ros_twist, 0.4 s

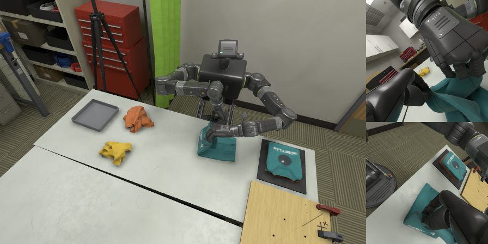R 453 12 158, 0 -39 -92, 0 92 -39, 0, tips 14 37 125, 20 51 126, 6 51 126, -13 47 122, -28 49 109. L 582 12 157, 0 -42 -91, -1 91 -42, 0, tips 13 -43 124, 16 -55 126, 1 -52 128, -13 -47 121, -28 -49 109. Base. Camera 1310 29 1026, -67 -15 -73, -25 97 2

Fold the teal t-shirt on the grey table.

right_twist: {linear: {x: 0.000, y: 0.088, z: -0.044}, angular: {x: -0.15, y: 0.01, z: 0.00}}
right_gripper: {position: 0.000}
right_thumb: {thumb_x: 0.000, thumb_y: 0.000, thumb_z: 0.000}
right_index: {index_x: 0.000, index_y: 0.000, index_z: 0.000}
right_middle: {middle_x: 0.000, middle_y: 0.000, middle_z: 0.000}
right_ring: {ring_x: 0.000, ring_y: 0.000, ring_z: 0.000}
right_little: {little_x: 0.000, little_y: 0.000, little_z: 0.000}
left_twist: {linear: {x: 0.001, y: 0.090, z: -0.044}, angular: {x: -0.17, y: -0.01, z: 0.00}}
left_gripper: {position: 0.000}
left_thumb: {thumb_x: 0.000, thumb_y: 0.000, thumb_z: 0.000}
left_index: {index_x: 0.000, index_y: 0.000, index_z: 0.000}
left_middle: {middle_x: 0.000, middle_y: 0.000, middle_z: 0.000}
left_ring: {ring_x: 0.000, ring_y: 0.000, ring_z: 0.000}
left_little: {little_x: 0.000, little_y: 0.000, little_z: 0.000}
cmd_vel: {linear: {x: 0.000, y: 0.000}, angular: {z: 0.000}}
